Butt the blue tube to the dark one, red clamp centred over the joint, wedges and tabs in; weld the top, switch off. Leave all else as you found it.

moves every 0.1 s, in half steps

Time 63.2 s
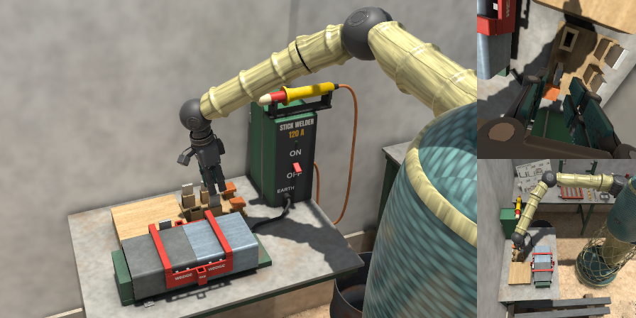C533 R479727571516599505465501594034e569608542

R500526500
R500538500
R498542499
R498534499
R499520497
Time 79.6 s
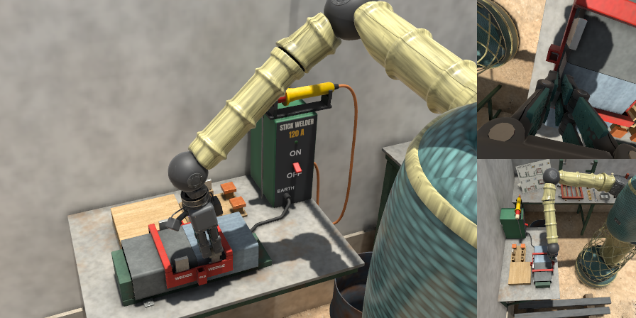C533 R479725503517598506465501594009e557593535

R500510500
R500510500
R500500500
R500498500
hold
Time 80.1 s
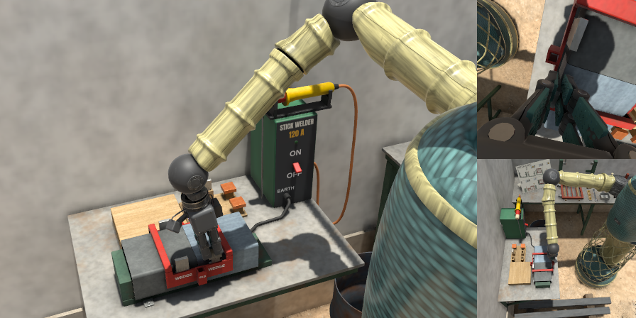C533 R479726503517598505465501594009e557593535

hold
hold
hold
hold
R500502500
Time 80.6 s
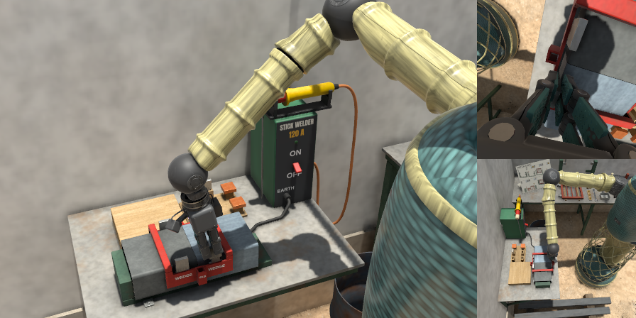C533 R479725503517598506465501594009e556593535

R500506500
R500510500
R500510500
R500510500
R500510500
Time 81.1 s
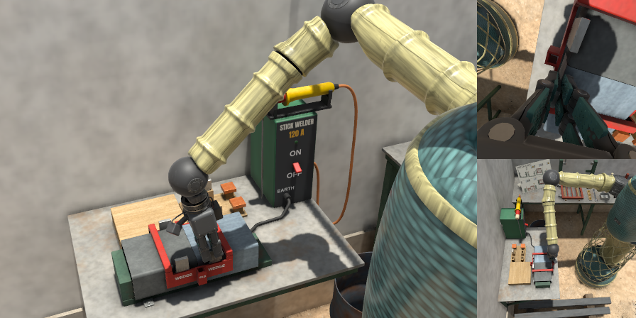C533 R479728503517598506465501594009e555595535

hold
hold
R500504500502500501513
hold
hold
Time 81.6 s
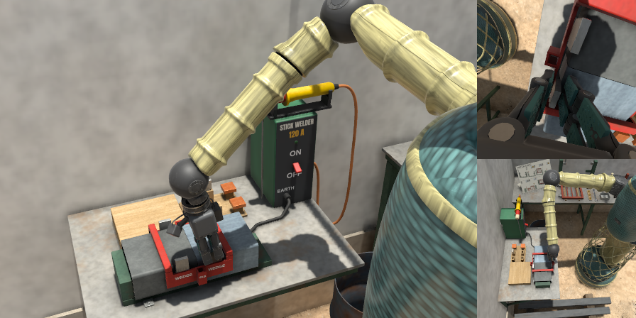C533 R479728503516598506465500594021e555595534

hold
R500500500
R500486500498500499500
R501470503e514486504
R498456511e520478506
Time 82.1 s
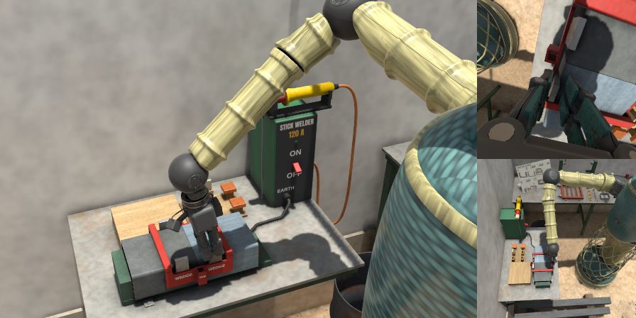C533 R479724503516599506465500594022e557593535

R497456527500500500512e520480506
R494474555e522494509
R491496582e523510512
R489506597e519520512
R490510602e519522512
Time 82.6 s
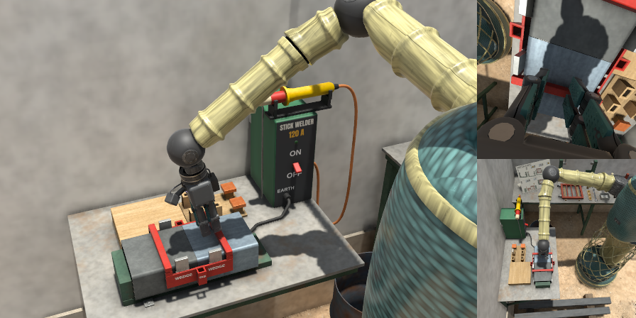C533 R477720523516598505465501594034e563592537

R490510602e512526510
R488510601e509524508
R487510603e506524506
R487510603e500530504
R487510603e498534503
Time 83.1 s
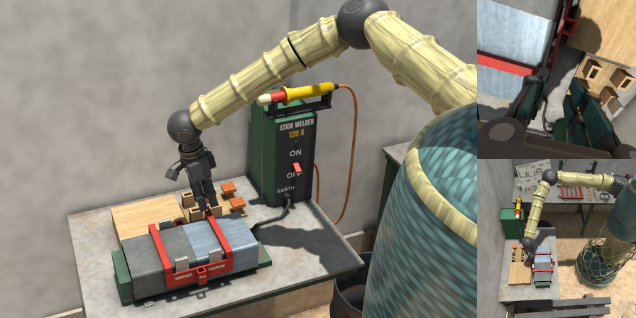C533 R473723552517598505465501594034e565600540

R487510603e493532500
R487510603e488532497
R488510601e482538496
R487510603e478546493
R488508594
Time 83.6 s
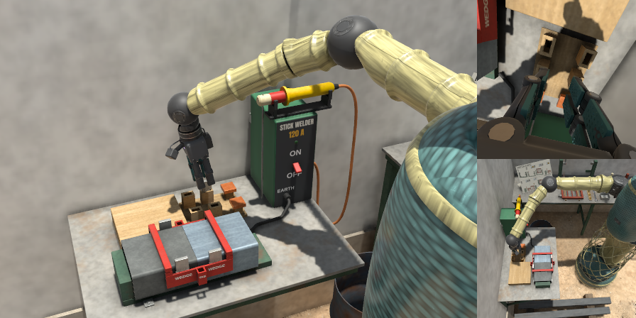C533 R470726580516599505465501594034e561611539

R491506575
R492506550
R494502520
R498498503
hold
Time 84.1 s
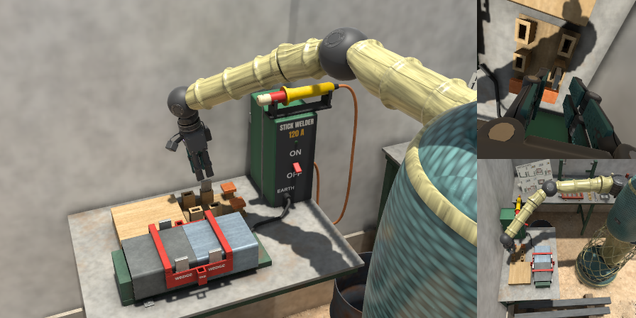C533 R469727589516599505465501594034e556617537

hold
R498514499
R498528499
R499538497
R500540500500502500500e490530494
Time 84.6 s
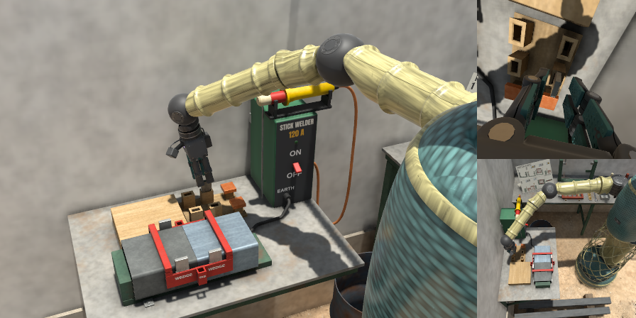C533 R469733589516599505465501594034e555620536

R500532500e493530496
R499522497e498516496
Re500508500
hold
hold
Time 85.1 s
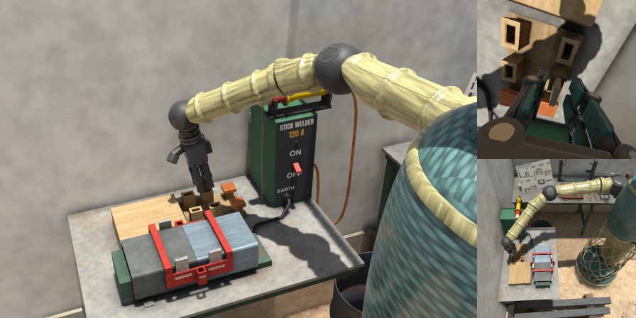C533 R469737589516599505466501594034e554625536

R500500500500500500466
hold
hold
hold
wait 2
R499484497
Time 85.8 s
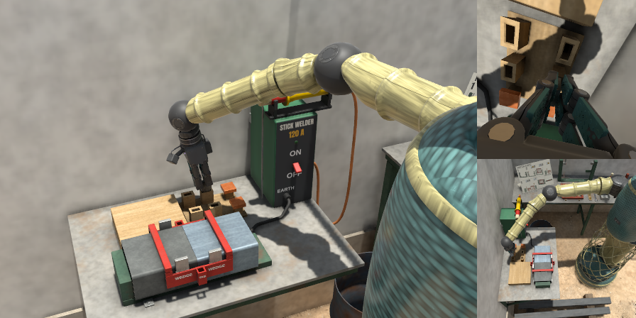C533 R469737589516599505466501594009e554625536

R499468497
R499446497
R499430494
R498418485
R498414470500500500500e526438511
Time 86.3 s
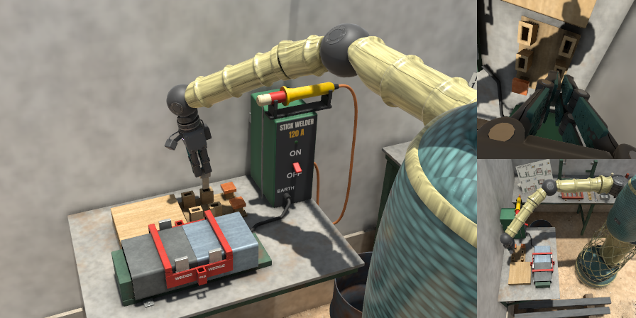C533 R469723587516599506466500594009e558613538

R497416456e531440510
R497426441
R495448426
R492472408
R491490398
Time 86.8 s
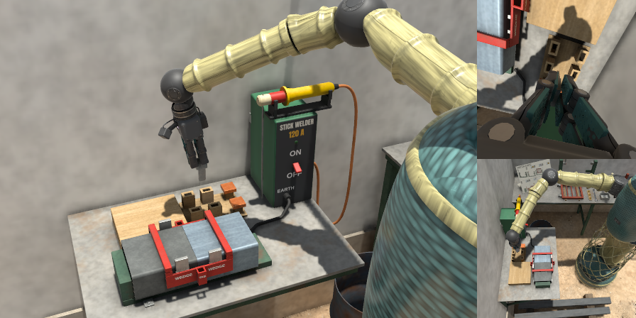C533 R468707570516599506466500594009e564597539

R490496395e500476496
R492498393498498499500e496482495
R494504397e491480492
R494516419e488492493
R496528443
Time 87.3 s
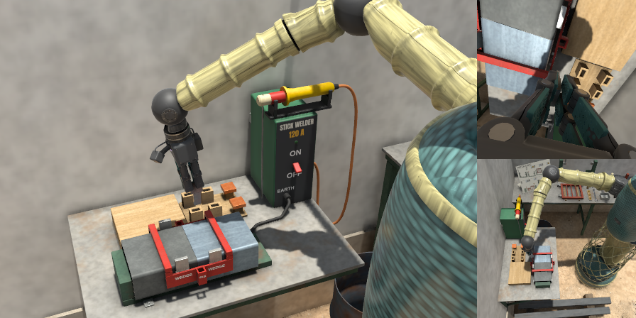C533 R466708543516598506465500594009e562592537

R496532469
R497526486
R500514496
hold
hold
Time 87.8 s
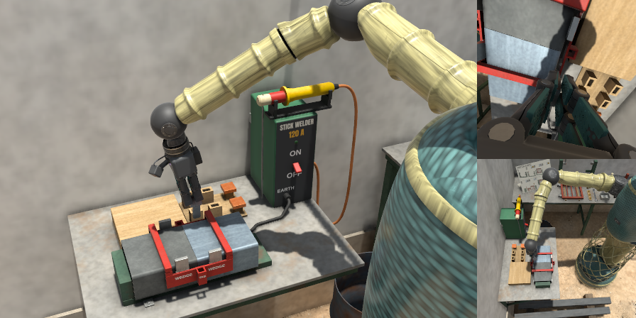C533 R466713539516598506465501594009e560594536

hold
R498500499
R497502498
R497506498
R497508498
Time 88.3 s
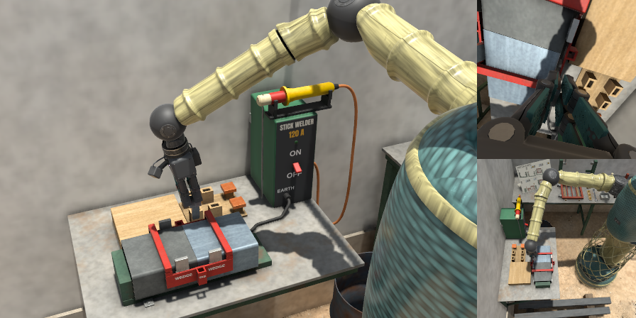C533 R465714539516598506465501594009e559595536

R499510497
R501510498
R501510498
R500510500
R500510500
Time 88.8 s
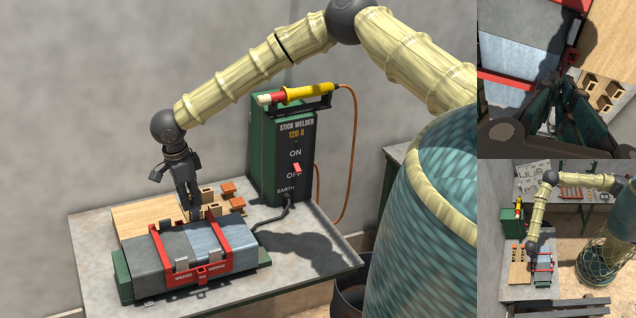C533 R465718539516598506465501594009e558596536

R500508500e501512503
R501508498
R500508500
R500510500
R500510500
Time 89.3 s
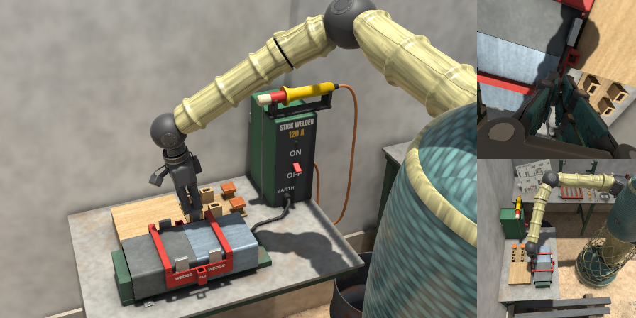C533 R465720539517598506465501594009e557598536

R501510498
R501508498
R500510500
R498510499
R498510499
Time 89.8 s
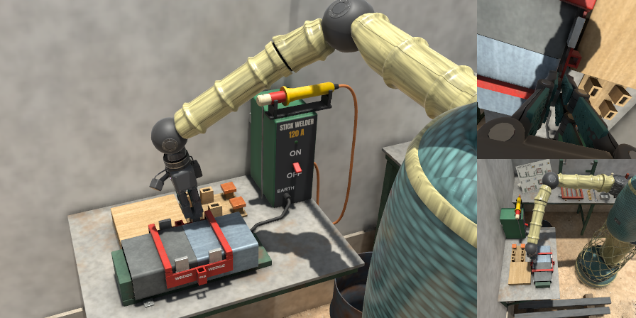C533 R465724539516598506465501594009e557600536

R498508499
R501508498
R501508498
R498508499
R498510499
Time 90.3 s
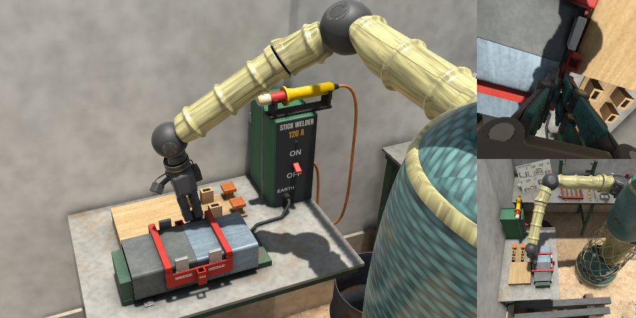C533 R465726539516598506465501594009e556602536

R501510498
R501510498e503510502
R500508500
hold
R500504500
hold
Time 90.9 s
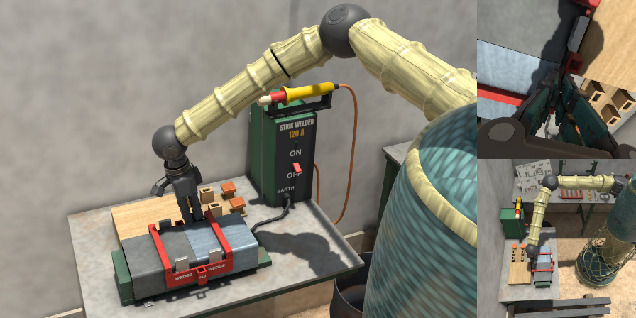C533 R465728539516598506465500594009e555604536

hold
R500500500
hold
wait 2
R500500500500500500513
hold
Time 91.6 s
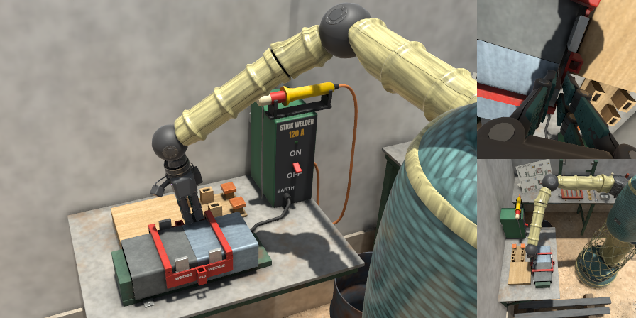C533 R465728539516598506465501594021e555603536

hold
hold
R499494497
R498482499
R499470502502500501500
R501456506502502501500
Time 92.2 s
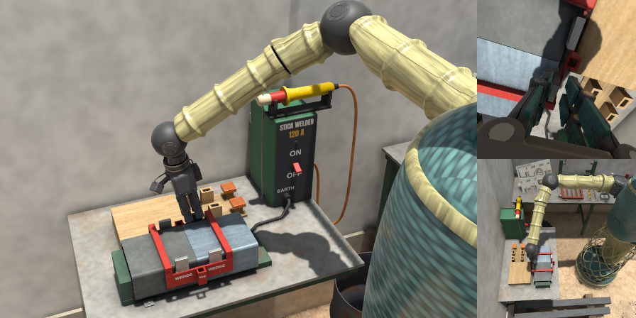C533 R465725539516599506465500594022e556601536

R508454514501510503536e524474508
R519468531503520507500e540484516
R529490544504528509500
R534500552504532509500
R535502553505534510500
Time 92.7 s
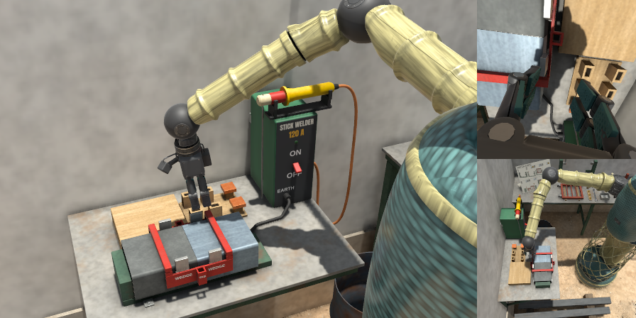C533 R471718548511599506484496599058e566596539

R535502553505534510500e550498517
R535504553504534512500e550504517
R537504554504536512500e547502515
R535506550505536510500e542500512
R528506546507534511500
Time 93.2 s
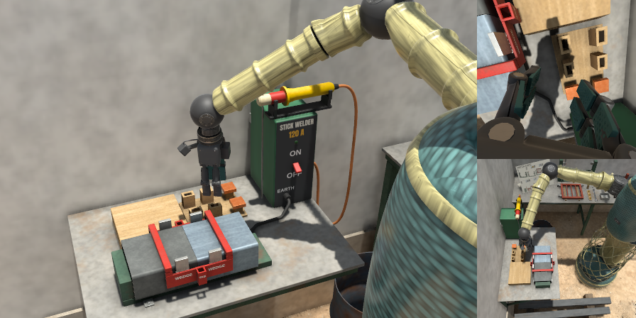C533 R480720563503600508518492598058e579596544

R524510537507534511500
R518512528505534510500
R514516523505536510500
R513520520505536510500e514506504
R513520517505534510500e516510505
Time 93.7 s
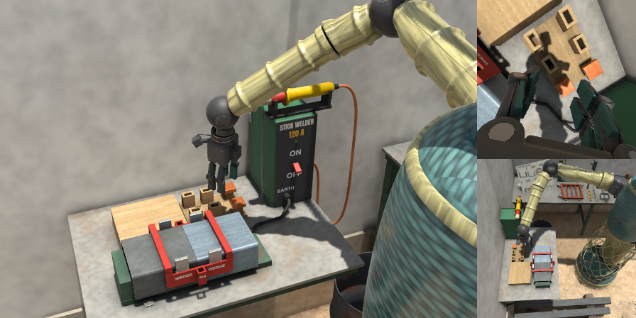C533 R485724571496599513551490586058e584596545

R513520517507534511500
R512518519507534511500
R512516519505534510500
R513516520505534510500
R513518520507534511500e508506503
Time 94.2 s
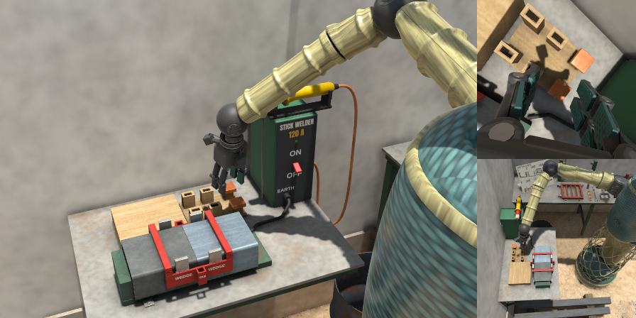C533 R489729577491597521577493564058e585597545

R512518519507534511500
R514518518504536512500
R513516517505532510500
R509512513505524508500
R505508508504516505500
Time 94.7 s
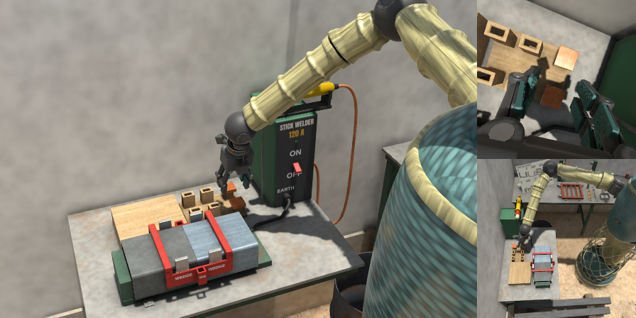C533 R492734582489595528592499538058e586598546

hold
R500500500500502500500
hold
hold
R500512500
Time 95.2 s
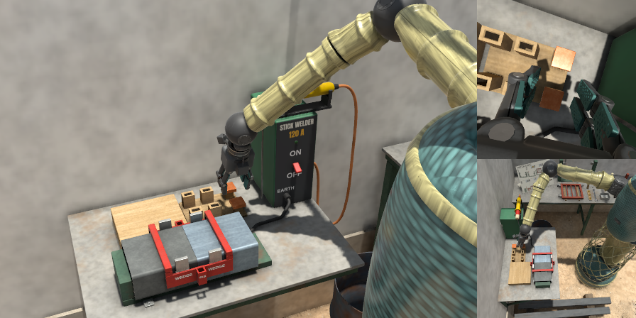C533 R493734582489595529594500535058e585598546

R502526501
R502538501500502500500e492530502
R501542503
R502534501
R500520500
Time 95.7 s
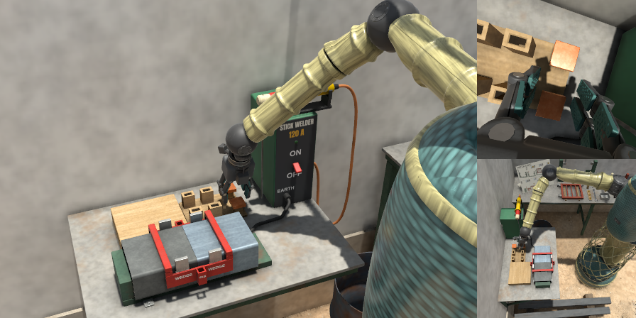C533 R493744583490595529594500534058e583605546

R499508497
hold
hold
R500500500500500500460
R500500500500500500460
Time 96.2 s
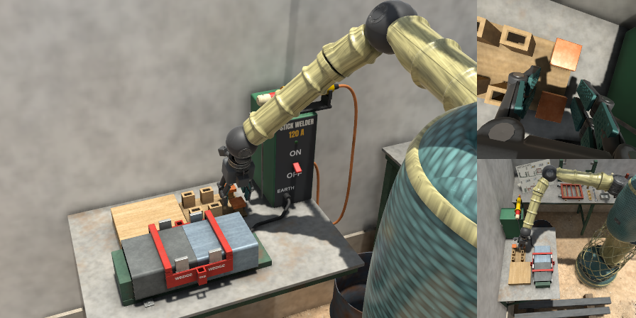C533 R493745583490595529594500534057e582606546

R498498499500500500460
R498498499500500500461
hold
R501498498
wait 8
R498496499
hold
hold
R501498498
R501496498
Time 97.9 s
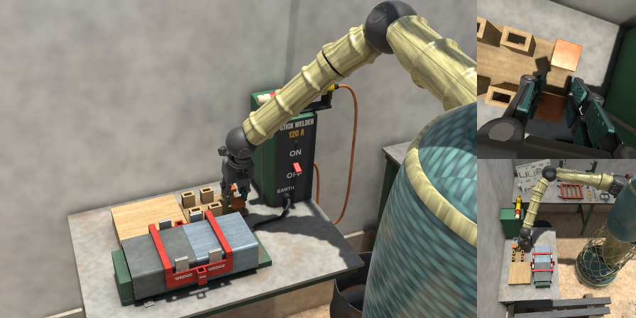C533 R493745583490595529594500534038e582605546

R501482498
R499464497
R493440493e517462499
R487418487e520454498
R478404479e515446495
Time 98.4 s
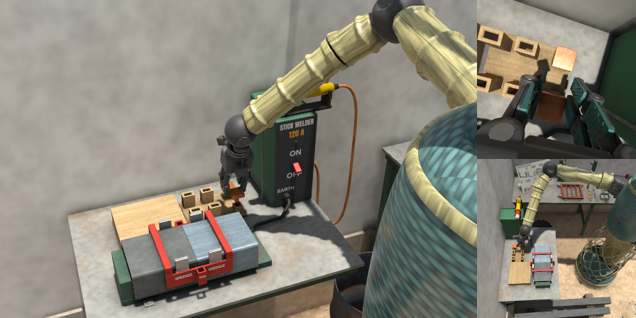C533 R492733582489595529594500534038e586598546

R470402472e508440491
R459418460e490454489
R449440449
R438468437500500500500
R425486427e435490480
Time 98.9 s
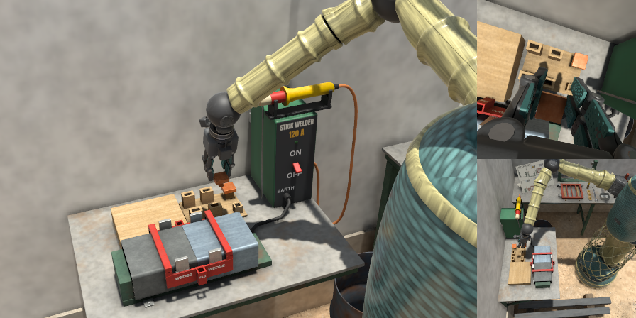C533 R480714570489595529594500534038e581586542

R421496422500498500500e428500479
R421498422e428500476
R425500427e431502475
R433508434500498500500e437510477
R449522449
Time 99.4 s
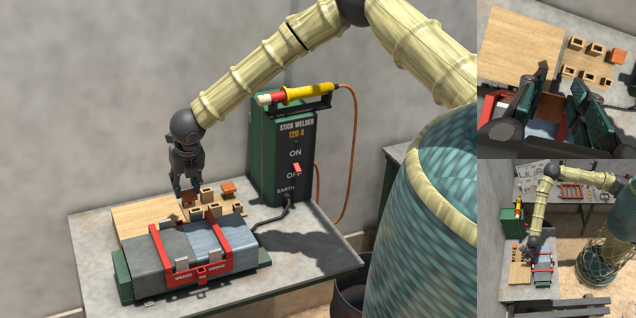C533 R459715550489595529594500535038e561587536

R468534468
R485534483
R495528492
R498514499
hold
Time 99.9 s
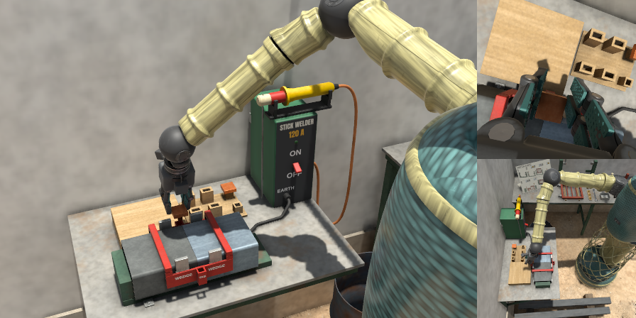C533 R455723546489595529593500536038e554592533

R499498497
hold
hold
R499502497
R499506497
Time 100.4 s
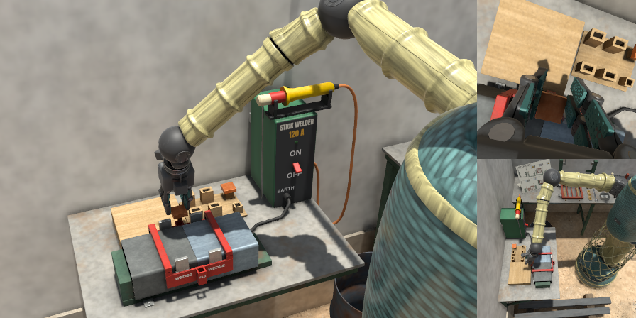C533 R454723545489595529593500536038e554592533

R499508497500502500500
R498508499e501512503
R500508500
R500508500
R501508498
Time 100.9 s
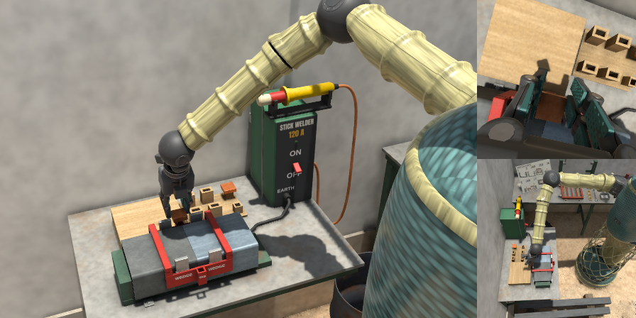C533 R454726545489595529594500535038e553594533

R501508498
R501508498
R500508500
R500508500
R499508497
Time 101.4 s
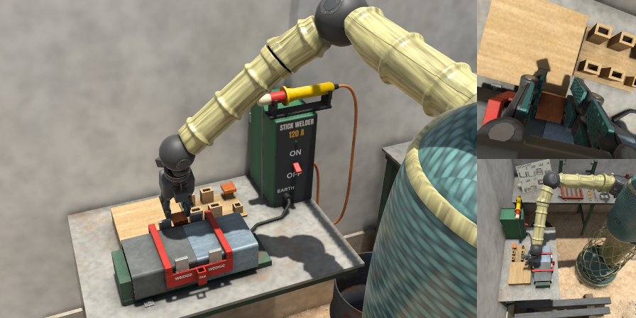C533 R454729545489595529594500535038e552596533

R499508497
R501508498
R501508498
R501506498
hold
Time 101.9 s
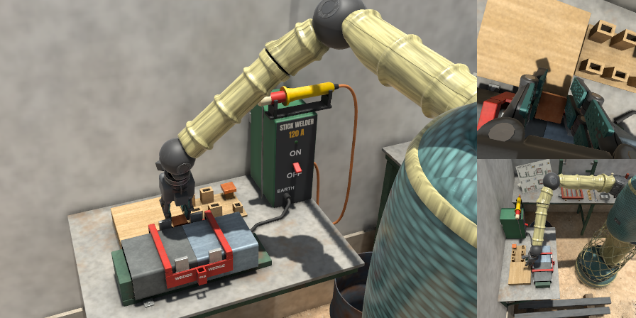C533 R454731545489595529594500535038e551597533

R501498498
hold
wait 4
R500500500500500500510
hold
hold
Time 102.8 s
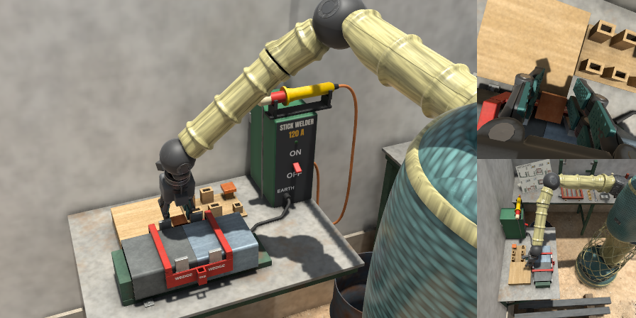C533 R454731545489595529594500535049e551597533

R498498499
R499492497
R501478498
R504464505
R508454510
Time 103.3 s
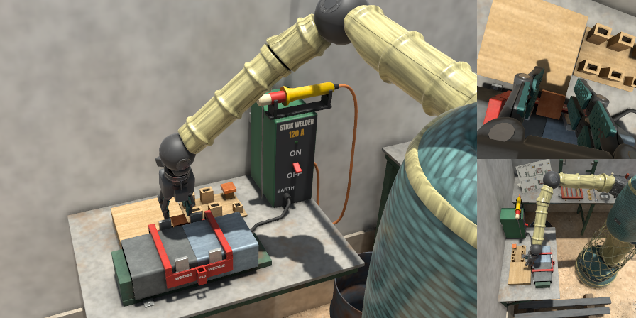C533 R455727545489595529594500535048e552594533

R521460527502500501510e533474511
R540478549504500500500e545486519
R555494567508500503500e548492521
R560500578508500503500e553494521
R562506579508500503500e553500521
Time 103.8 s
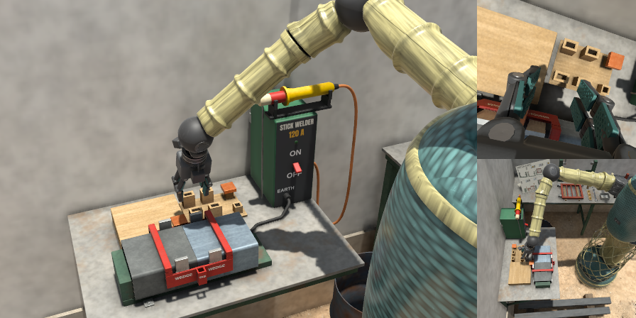C533 R466721560487593534594500535058e564589537

R563510580508500503500e553506521
R561518576508500503500e549510519
R558530574506500501500e542518517
R555542570e537528516
R555552567
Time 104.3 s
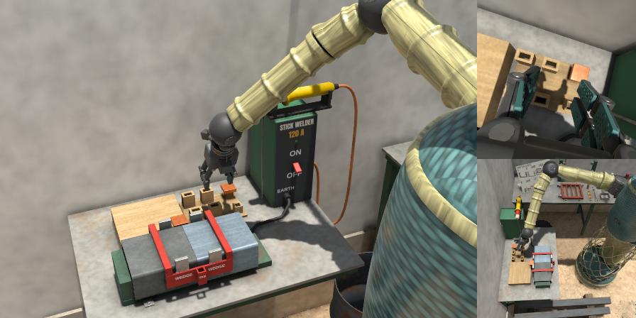C533 R482728581486591539594500535058e577594543

R547550558
R536538541
R520520524
hold
hold
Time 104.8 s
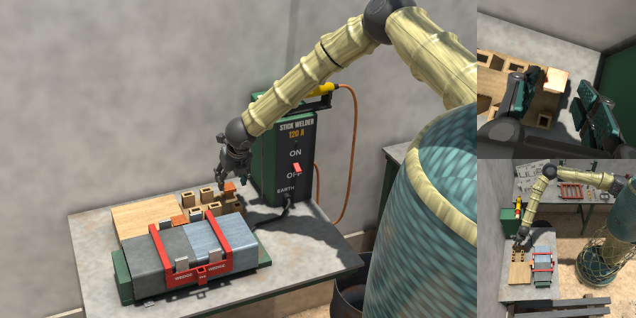C533 R490737591486591539594500535058e580600545

hold
R500500500
R500508500
R499520497
R499530497e494524501
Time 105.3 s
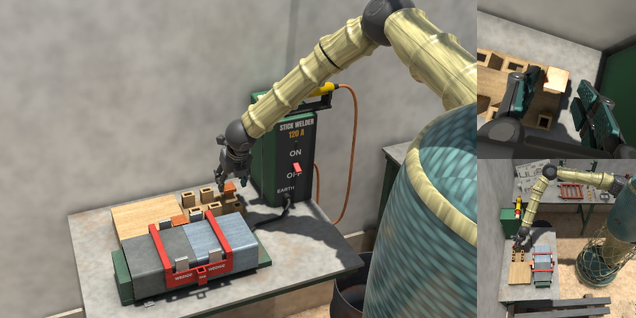C533 R490739591486591539594500535058e579601544

R498538499e492534502
R500538500
R498528499
R498512499502500501500
hold
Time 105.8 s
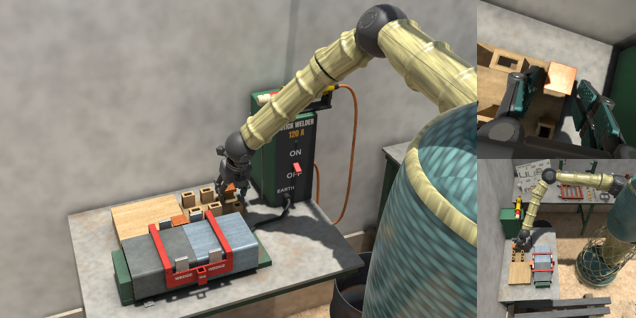C533 R490748591486591539594500535059e577607544

hold
R500500500
R500500500500500500460
R500500500500500500460
R499498497500500500460
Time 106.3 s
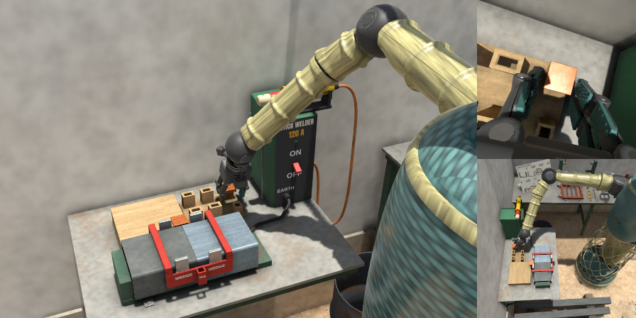C533 R490748591485591539594500535040e577607544

R499498497500500500460
hold
R500498500
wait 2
R500484500
R499464497
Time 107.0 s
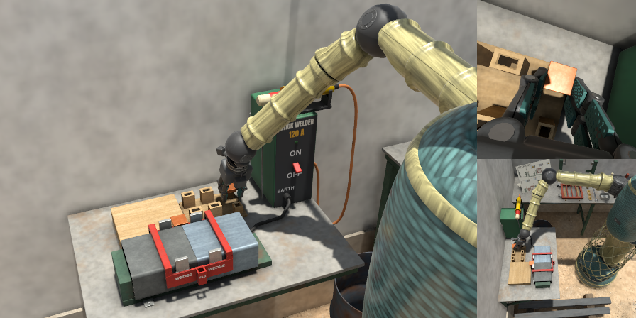C533 R490747591485591539594500535038e577606544

R498438492
R497420482e523448500
R495404471e530434498
R492402460e525432494
R490416444e517438492
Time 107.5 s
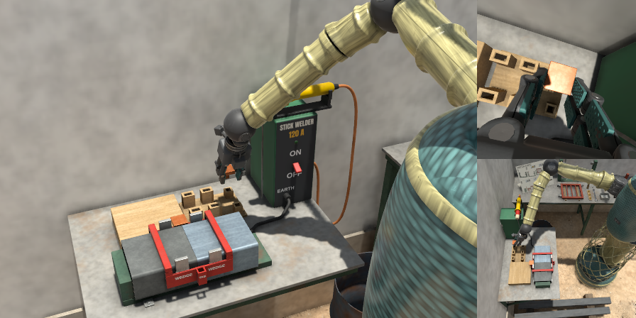C533 R489725585485591539594500535038e584591544

R488438429e506450490
R484466412e490464489
R484486398e479476489
R483496392e470484488
R480498388e465488488
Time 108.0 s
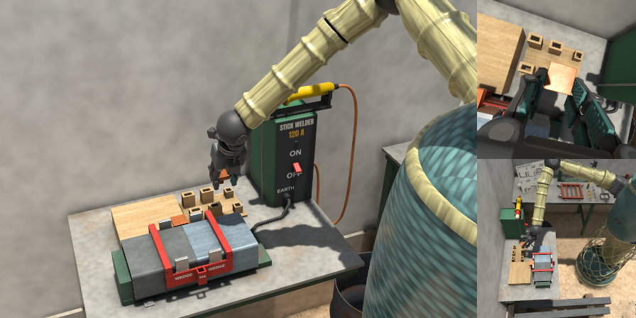C533 R485717561485591540594500535038e581582541

R482500390e464490487
R482500390e457494485
R482498390e457494485
R482498390
R484500391
